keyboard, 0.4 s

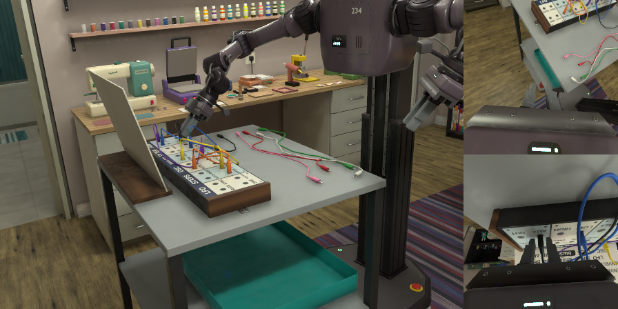R -190 422 1427, -60 73 -32, 47 0 -88, 22. L 376 285 942, -53 83 16, 12 -11 99, 19. Base. Camera 491, -2 33 94, 100 6 0

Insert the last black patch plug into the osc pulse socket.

R> d13 r11 w6 i1 l1 L> a36 f9 w50 e5 j1
